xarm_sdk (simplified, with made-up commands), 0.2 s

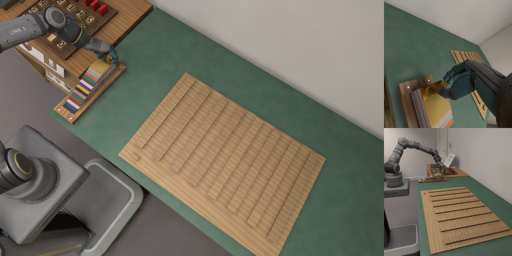R 527 83 945, 0 0 -100, 51 -86 0, 21, tips 12 22 104, 18 57 105, 4 56 105. Base. Camera 245 -458 1702, 30 17 -94, 58 -82 4
arm.set_servo_cartesian([527.3, 83.5, 945.2, 179.9, 0.2, 31.0])
arm.set_gripper_position(227)
arm.move_thumb(12.1, 22.3, 104.2)
arm.move_index(17.5, 56.5, 105.1)
arm.move_middle(3.7, 56.3, 105.3)
base.move(0.0, 0.0, 0.0)

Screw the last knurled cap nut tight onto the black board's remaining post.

arm.set_servo_cartesian([527.1, 83.3, 945.2, 179.9, 0.2, 30.9])
arm.set_gripper_position(149)
arm.move_thumb(13.1, 26.3, 104.2)
arm.move_index(17.5, 52.5, 105.1)
arm.move_middle(3.7, 51.3, 105.3)
base.move(0.0, 0.1, 0.0)
